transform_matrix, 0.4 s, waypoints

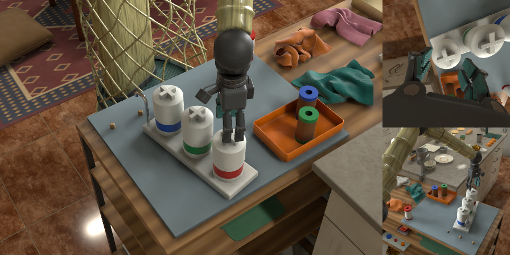R 798 -589 1018, 0 0 -100, -70 72 0, 70. Camera 1242 -1319 1940, -41 53 -74, 81 59 -2
matrix: -0.717 -0.697 -0.002 0.798 -0.697 0.717 0.003 -0.589 -0.001 0.004 -1.000 1.018; gripper: 0.070

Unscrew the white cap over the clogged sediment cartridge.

matrix: -0.820 -0.573 -0.005 0.799 -0.573 0.820 0.006 -0.588 0.001 0.007 -1.000 0.982; gripper: 0.060
